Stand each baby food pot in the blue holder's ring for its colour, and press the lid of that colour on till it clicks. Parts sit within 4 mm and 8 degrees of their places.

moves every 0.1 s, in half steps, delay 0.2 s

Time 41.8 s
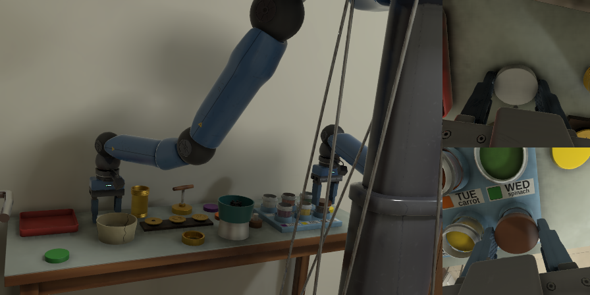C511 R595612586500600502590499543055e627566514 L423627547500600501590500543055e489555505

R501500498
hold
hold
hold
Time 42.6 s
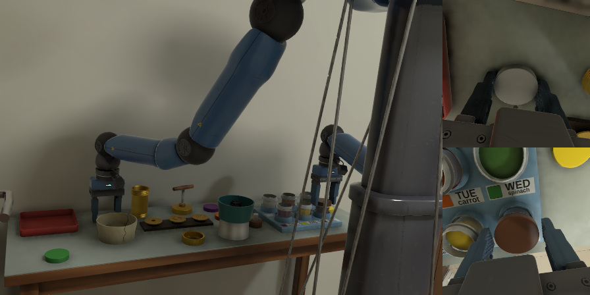C511 R595612586500600500590500543066e627566514 L422627548500600500590500543055e488555505

R500484500 L500476500
R501472503 L502446501
R506470516 L504416502
R514476533 L514402504
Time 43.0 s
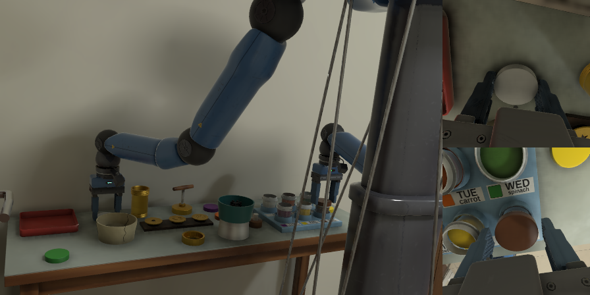C511 R595610586500600500590500543066e627566514 L422623548500600500590500543055e489555505

R519486546 L541410512
R522496554 L569428522
R522500558 L590456530
R522500558 L601482534
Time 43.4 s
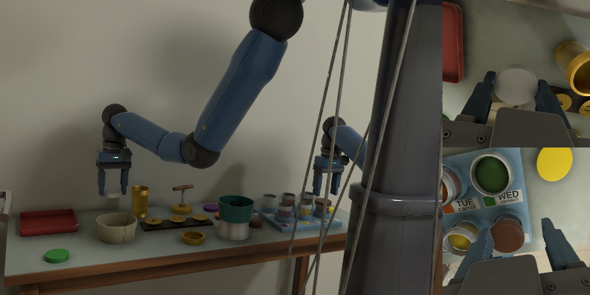C511 R598606593499600500590501543066e626565519 L428604550499600500590501543055e492557504

R523502556 L605496534
R524504555 L606498532
R520512553 L606500532
R518522548 L605500534
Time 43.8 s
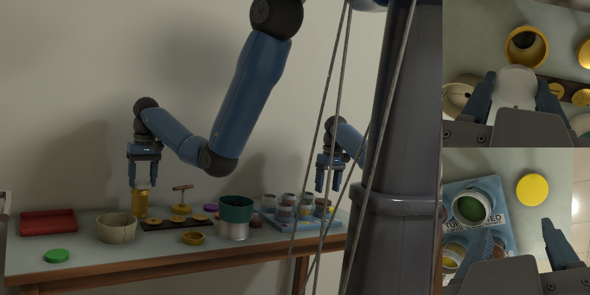C511 R603606606499600500590501543066e624563529 L450600557499600500590501543055e503561503

R512534532 L605500534501500498500
R506542516 L605498534
R502538505 L605498534503500499500
R500526500 L605500534
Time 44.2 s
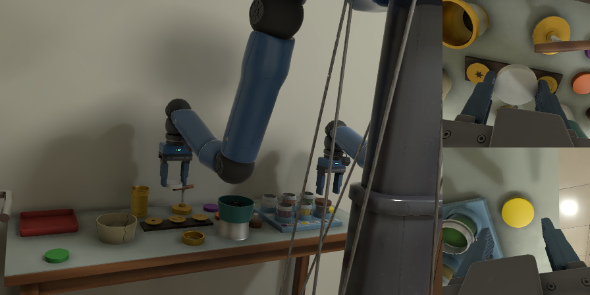C511 R606612615499600500590501543066e624560537 L473599565499600500590501543055e513564500

R501514498 L605500534
L605498534
L605498534
L607500535
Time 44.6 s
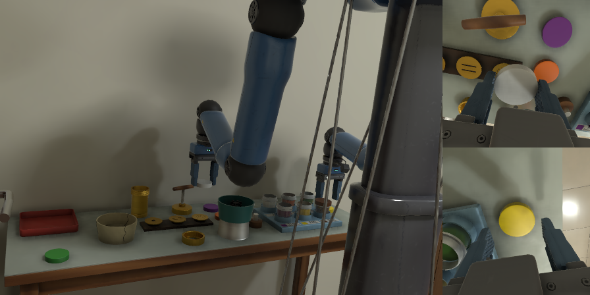C511 R607617615500600500590500543066e624560537 L496599572499600501590500543055e520565499

L605500534
L605498534
L605498534499500497500
L605498534
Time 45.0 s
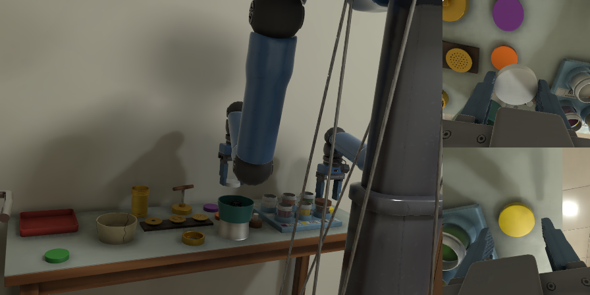C511 R607617615500600500590500543066e624560537 L519599579499600501590500543055e525564502

L599498534
L590498530
L571498523
L550498516
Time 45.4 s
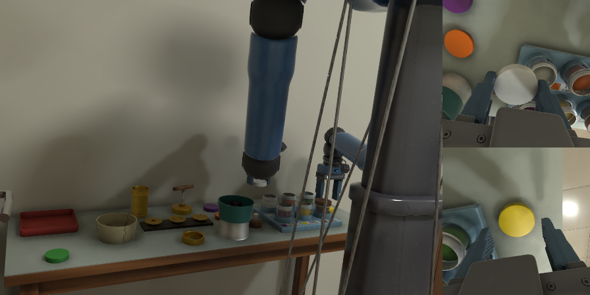C511 R607617615500600500590500543066e624560537 L541599586500600500590500543055e530562509

L525498509
hold
hold
hold
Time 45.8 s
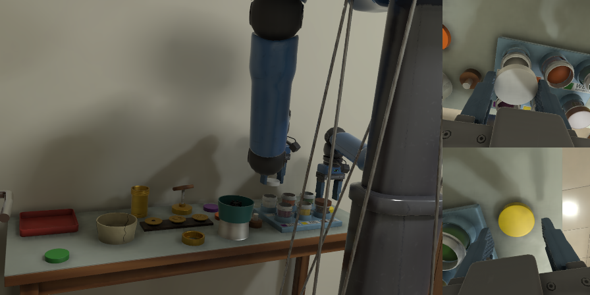C511 R607617615500600500590500543066e624560537 L550598589500600500590500543055e534560514

R500520500 L501524498
R500540500 L501548498
R500540500 L501550498
R500530500500500500479 L500540500
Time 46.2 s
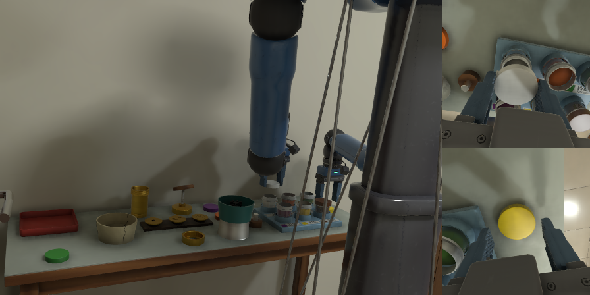C511 R607621615500600500590500543066e624560537 L550602589500600500590500543055e534561513

R500518500 L500530500
R500510500 L498524499
R501504498 L498530499
L500536500
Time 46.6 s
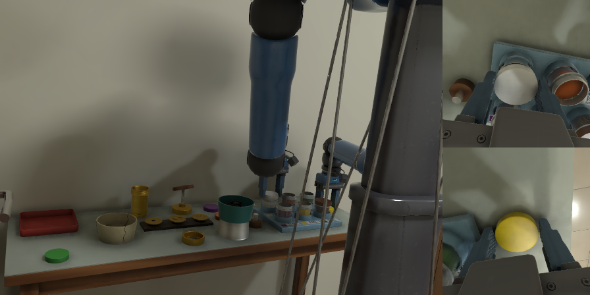C511 R607626615500600500590500543055e624560538 L550611589500600500590500543055e534561512

R500504500 L500540500
L498534499497500501511
L499516497
L499500497
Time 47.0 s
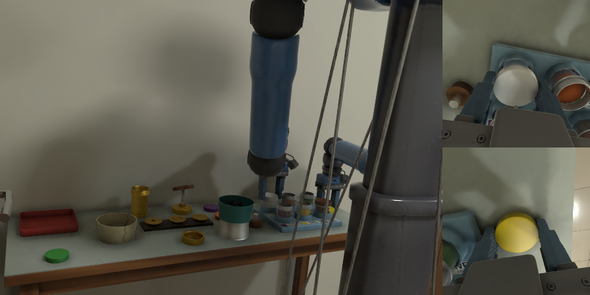C511 R607626614500600500590500543054e624559538 L550612589500600502590499543055e534561512

L499498497
hold
L500496500
hold
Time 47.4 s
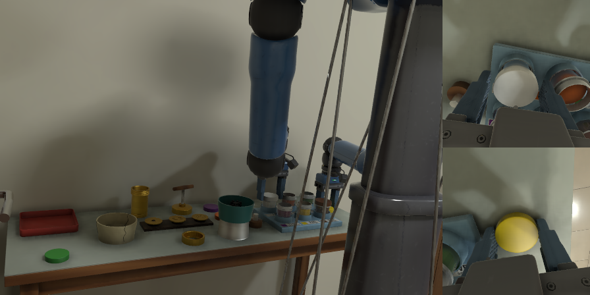C511 R607626615500600500590500543054e624560538 L550612589500600500590500543066e534561511

hold
hold
hold
R501480498 L500476500
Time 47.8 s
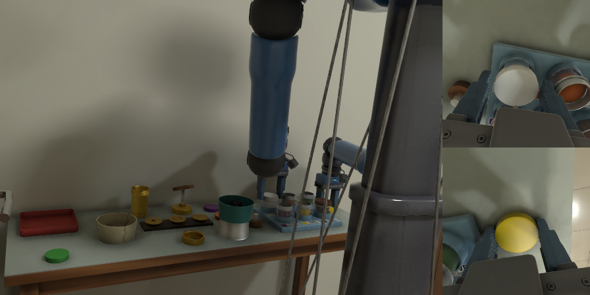C511 R607626615500600500590500543054e624560538 L550612589500600500590500543066e534561512

R499452497 L496452500
R496424494 L466446502
R488410483 L435456504
R471420463 L411474504
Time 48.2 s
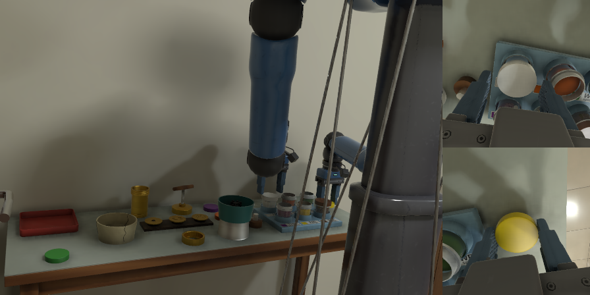C511 R606619615499600500590500543054e624560537 L549605589500600500590500543066e534561512

R454438442 L399492505
R443462428 L395502505
R439478422 L396506508500500500500
R439486417 L398516507
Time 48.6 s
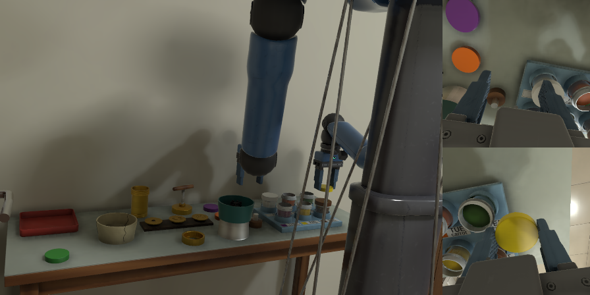C511 R599604606500600501590500543054e623562532 L529601591500600500590500543066e528561513

R439488417 L405528506
R441488423502498501500 L423548505
R445488431503498503500 L443560505
R457492445503500503500 L469558501
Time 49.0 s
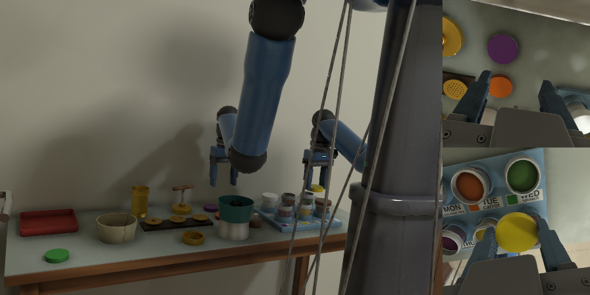C511 R586600588500600501590500543054e622565522 L507606592501600500590500543066e521560514

R469494462503500503500 L487546501
R485498480 L498524499
L502506501
hold
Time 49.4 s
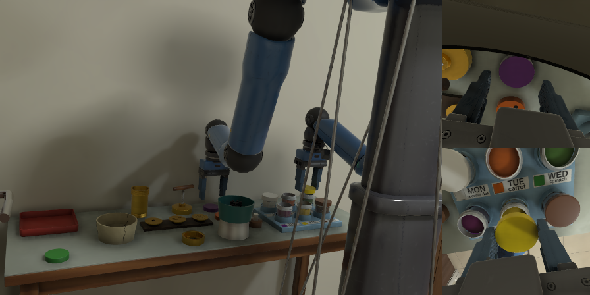C511 R577598578498600504590500544054e623566515 L501617592500600500590500543066e519560515

R500500500
R500502500 L500502500
R500522500498500499500 L500520500
R500544500496500498500 L500538500
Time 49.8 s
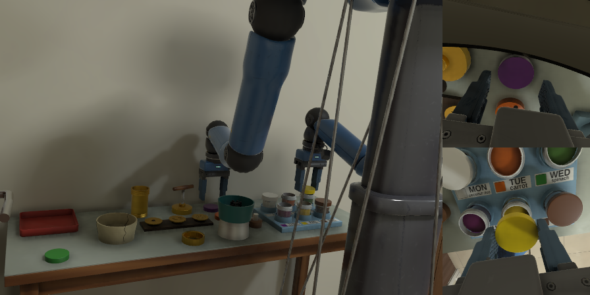C511 R577599577498600503590501544054e623566515 L501617592500600500590500543066e519560515

R500548500495500496500 L500538500
R500542500 L500530500500500500479
R500530500498500499500 L500520500
R501524498 L500510500
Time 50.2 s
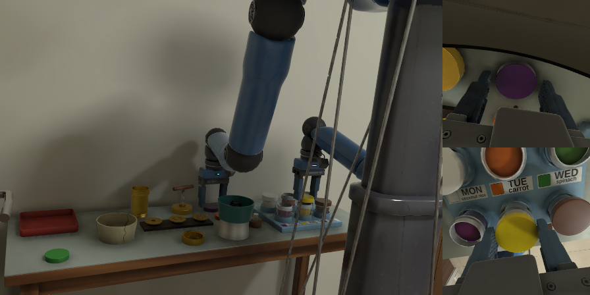C511 R577607578500600501590500544054e623566514 L501625592500600500590500543066e519560515

R501526498 L500504500
R501532498
R500534500
R501530498498500499511
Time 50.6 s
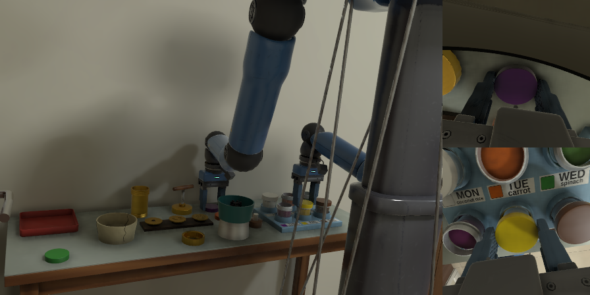C511 R577611578499600500590500543054e624566514 L501626592500600500590500543055e519559515

R501516498
R501504498
R501500498
hold
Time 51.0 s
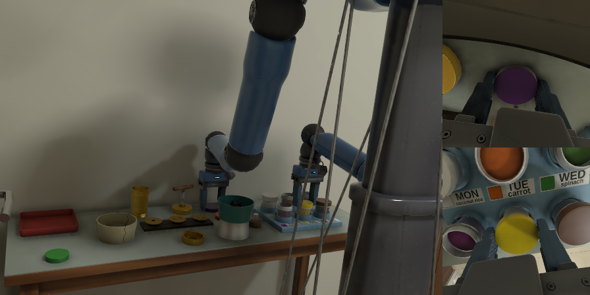C511 R577612578500600501590500543054e624566514 L501626592500600500590500543055e519560515

hold
hold
hold
hold
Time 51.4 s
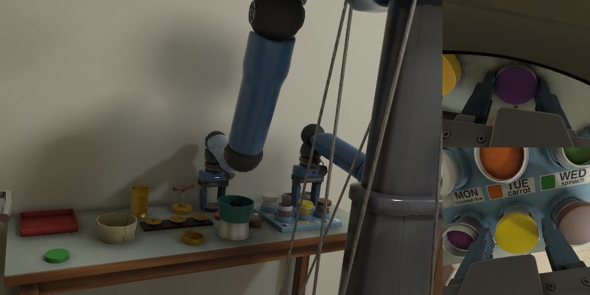C511 R577612577500600500590500543066e624566514 L501626593500600500590500543055e519560515

hold
hold
R499500502
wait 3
R500488500 L503480497
R499478502 L509454495
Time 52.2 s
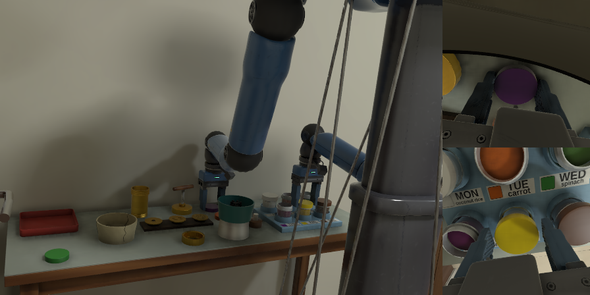C511 R577612578500600500590500543066e624566514 L501626593500600500590500543055e519560515

R503472508 L524430491
R509474515 L541420483
R514482528 L560426474
R518494537 L576440468
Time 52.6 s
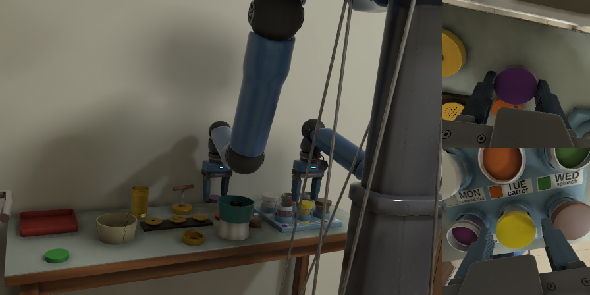C511 R578607579500600500590500543066e623566515 L505615591500600500590500543055e520561513

R519500540 L585458466
R519498541 L591472464
R519498541 L594482461
R519500540 L594486461
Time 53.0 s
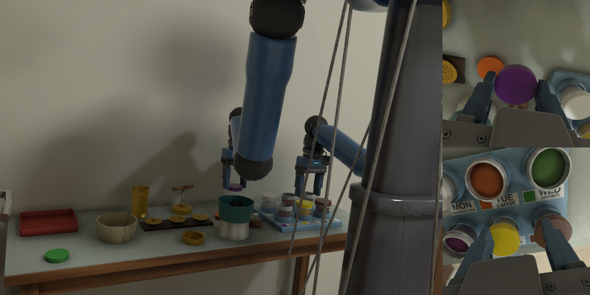C511 R581606587500600500590500543066e622565519 L522603584500600500590500543055e525563507

R518498537 L596488462501500498500
R517498534 L594490461503500499500
R514498528 L588490465503500499500
R509500519 L582492469503500497500
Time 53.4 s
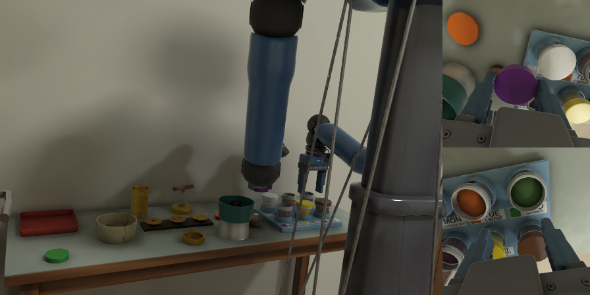C511 R586605595500600500590500543066e621564525 L542600576500600501590500543055e530565501

R504500511 L563494476
L545496483502500496500
L524498491
hold
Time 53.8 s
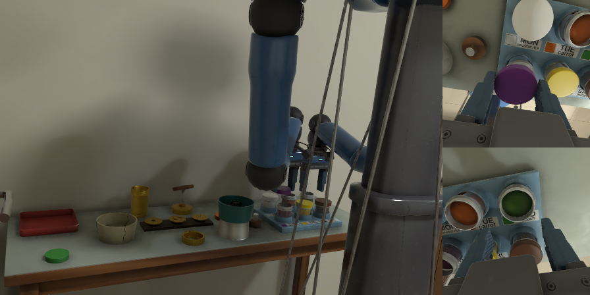C511 R587606599500600500590500543066e620563528 L558599570500600503590498543055e533565497

hold
L500500500
L501504498
L501524498499500502500
L500544500497500503500
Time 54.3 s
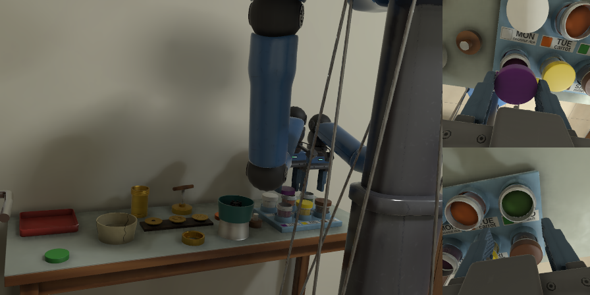C511 R587606599500600500590500543066e620563528 L560599569502600503590497543055e533566496

L498546499495500502500
L498538499
L500530500
L501524498
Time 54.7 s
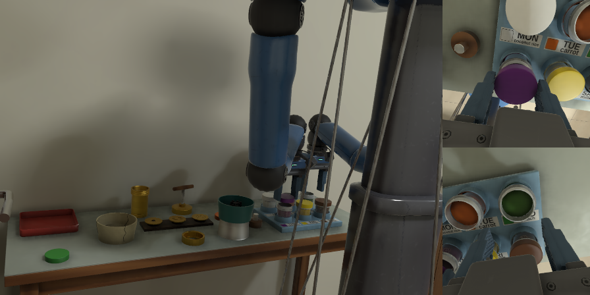C511 R587605599500600500590500543066e620563528 L560606569500600501590500543055e533566496

L501528498
L500534500
L498536499
L498530499497500501511
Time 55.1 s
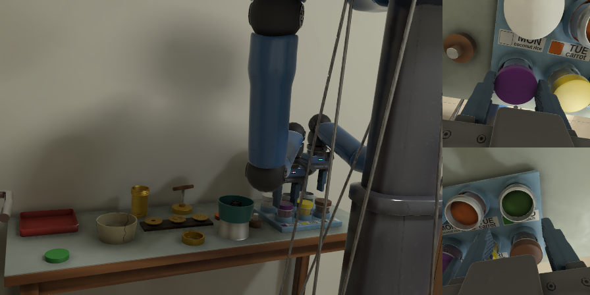C511 R587605599500600500590500543066e620563528 L560611569500600501590500543055e533566495

R499502506 L498514499
L499502497
L499498497
hold
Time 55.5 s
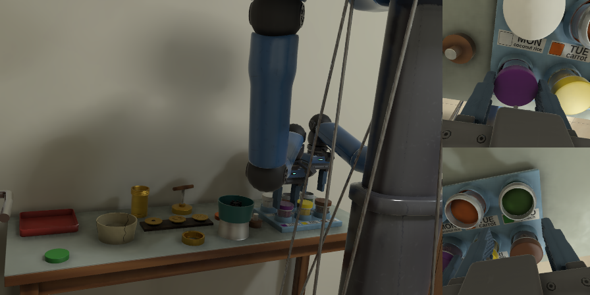C511 R587605599500600500590500543066e620563528 L560612569500600501590500543055e533566495

hold
hold
hold
hold
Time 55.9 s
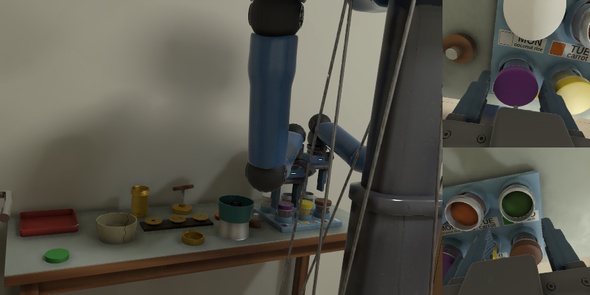C511 R587605599500600500590500543066e620563528 L560612569500600500590500543066e533566495

hold
hold
R482500492500494500500 L500474500
R458500486500490500500 L495448498501500498500
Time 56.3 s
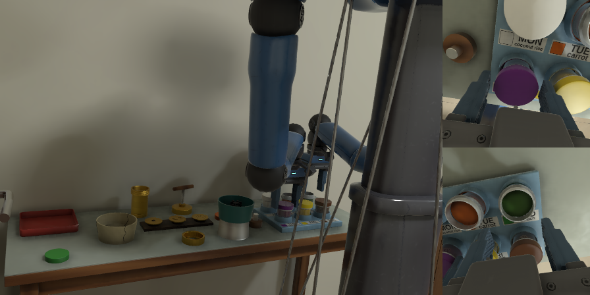C511 R587605599500600500590500543066e620563528 L560612569499600500590500543066e533566495

R437500480500484500500 L472436485505500498500
R424500474500480500500 L445440471510500498500
R416498471500478500500 L422462458510500498500
R415498470500478500500 L409484448
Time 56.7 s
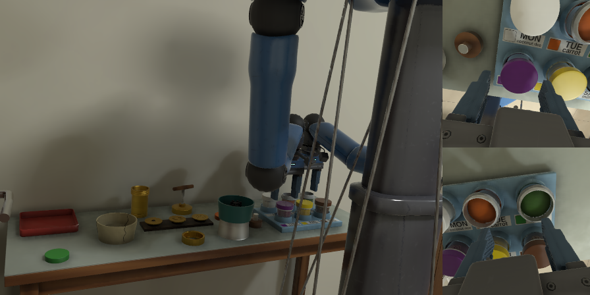C511 R579606596500600500587500550066e618562528 L557603568500600502590499543066e532566494

R416500471500478500500 L404496446502500501500
R417500474500478500500 L404500446501500503500
R419500475499478502500 L404502446500500504500
R417500474499478502500 L402502445498500505500
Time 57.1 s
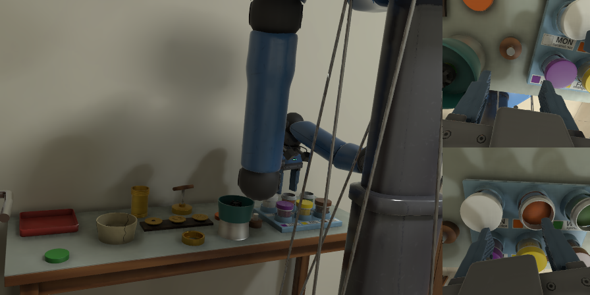C511 R561606590501600500577499564066e610560529 L539597558502600507590495543066e527567480

R418500472499478502500 L402502445
R418500472500478500500 L402502445497500503500
R418504472500480500500 L403502443496500505500
R417508474499480502500 L405504444
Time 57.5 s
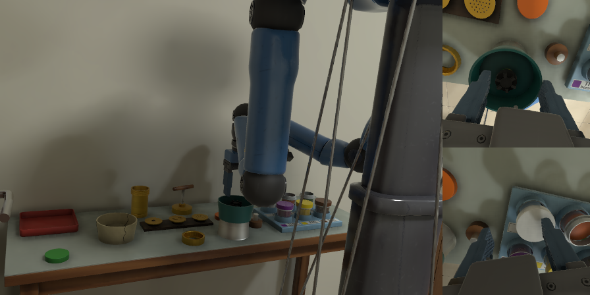C511 R543606584500600500565500576066e601557531 L518597546500600506590497543066e529567468

R419512475499478502500 L413514450495500502500
R422518474502478501500 L426524456492500499500
R429528477502482501500 L451536472492500499500
R443536481499486502500 L478540486
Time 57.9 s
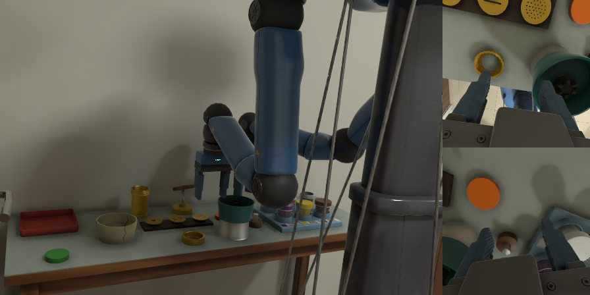C511 R525608578500600500552500585066e590551533 L498598534499600504590499543066e534566466

R464536488499490502500 L494526495497500501500
R483532494
R496518498
hold
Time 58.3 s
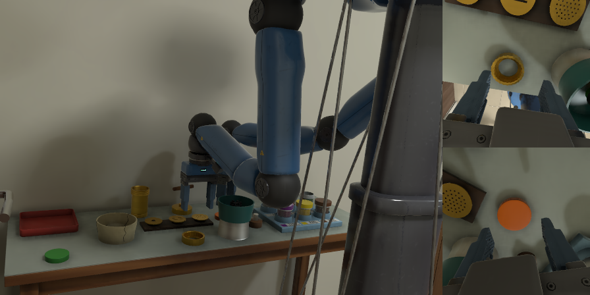C511 R512615574500600500542500591066e580543534 L491605530500600500590500543066e536566467

hold
R500500500
hold
R500504500
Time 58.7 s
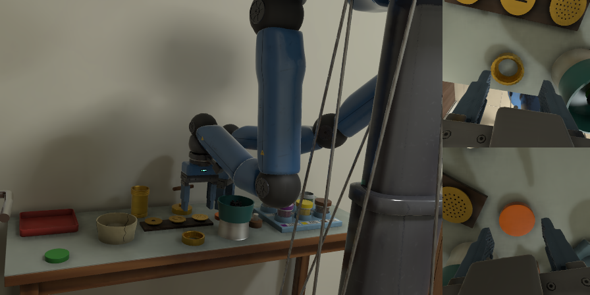C511 R511617574500600500542500591066e579543534 L491605530500600500590500543066e536566467

R502520501
R502536501
R502538501
R500530500500498500479
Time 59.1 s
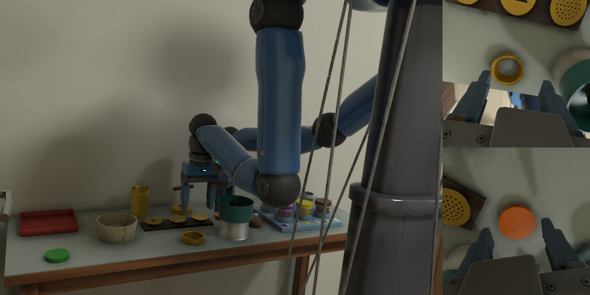C511 R511620574500600500542500591066e578542534 L491605530500600500590500543066e536566467

R500520500
R500512500
R500504500
hold
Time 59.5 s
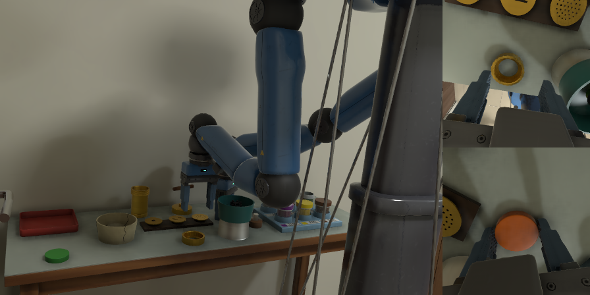C511 R512626574500600500541500591055e576539536 L491605530500600500590500543066e536566467

hold
hold
hold
R502486501 L485480500502500501500
R505466502 L465462500503500503500
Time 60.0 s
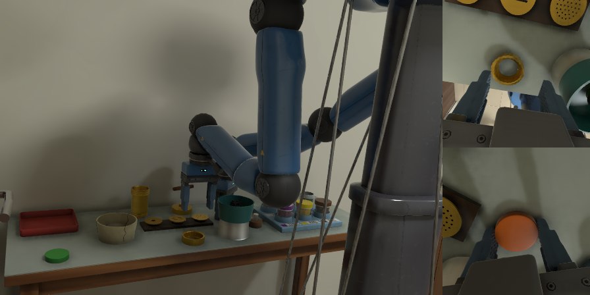C511 R511626574500600500541500591055e576539536 L491605530500600500590500543066e536566467

R513446506 L434462496506500507500
R523434508 L404472490507500508500
R535434514 L391484479504500506500
R546444519 L392494473
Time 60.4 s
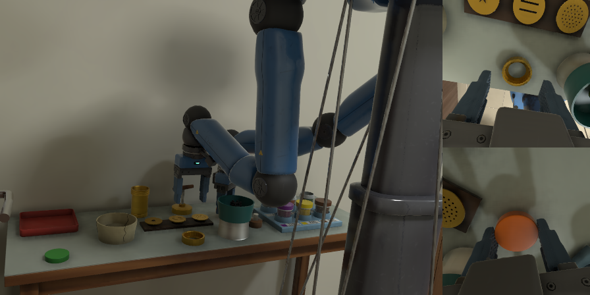C511 R513620575500600500541500591055e580543534 L483599530497600503590501543066e534567471

R557454524 L393498465497500503500
R563464526 L394500457
R566472528 L400500450497500501500
R569478527 L402502445496500498500
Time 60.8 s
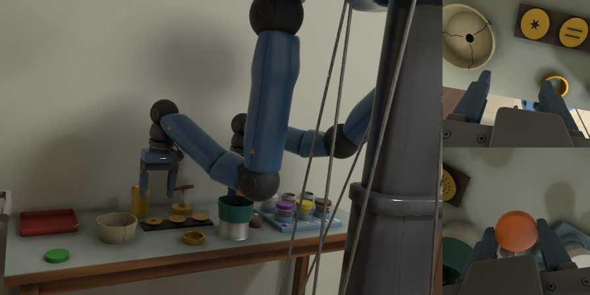C511 R522607579499600500541500591055e588550533 L460597524495600504590503543066e525567481

R571486528 L407504438495500496500
R570490529 L411508434495500496500
R570490529 L416514429495500496500
R570492529 L419520426497500497500
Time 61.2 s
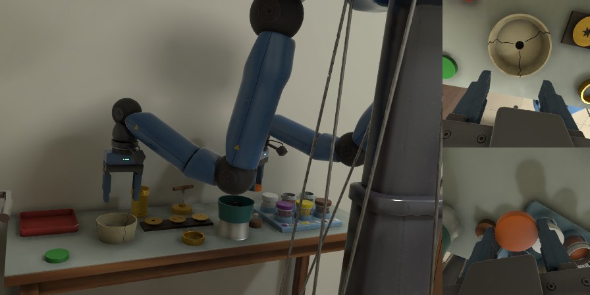C511 R537602585500600500541500591055e597554533 L438598512497600502590502543066e511566485

R570492529 L422528425
R570492529 L428538426
R566492528 L442550434
R561492525 L456560447
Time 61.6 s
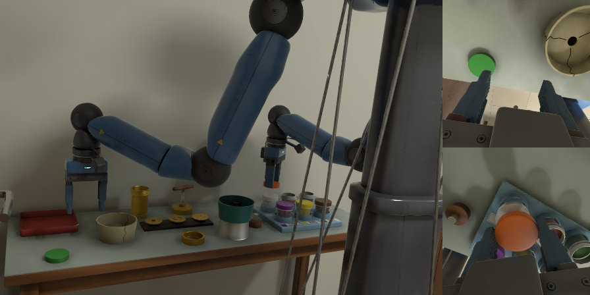C511 R553600591500600500541500591055e605557533 L420602497500600501590500543066e497562484

R548496520 L473558468
R533496515 L486548487
R516498507 L497528497
hold
